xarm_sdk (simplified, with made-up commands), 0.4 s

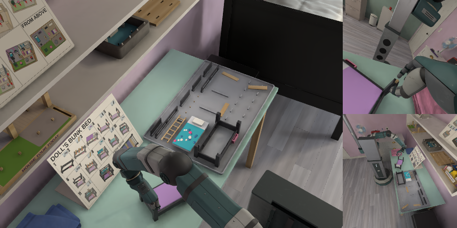R -29 -471 134, -13 8 -99, 32 95 3, 18, tips 15 24 125, 16 70 125, 7 43 74. Base. Camera 514 46 1508, -52 -41 -75, -60 80 -1
arm.set_servo_cartesian([-29.4, -471.3, 134.2, 178.1, -8.7, 161.4])
arm.set_gripper_position(156)
arm.move_thumb(15.3, 23.8, 124.7)
arm.move_index(15.6, 69.7, 125.5)
arm.move_middle(6.6, 43.0, 73.8)
base.move(0.0, 0.0, 0.0)

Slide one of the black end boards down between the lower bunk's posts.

arm.set_servo_cartesian([-29.4, -471.3, 177.3, 177.9, -8.7, 161.4])
arm.set_gripper_position(159)
arm.move_thumb(15.2, 23.4, 124.6)
arm.move_index(15.6, 70.4, 125.6)
arm.move_middle(6.6, 43.1, 74.3)
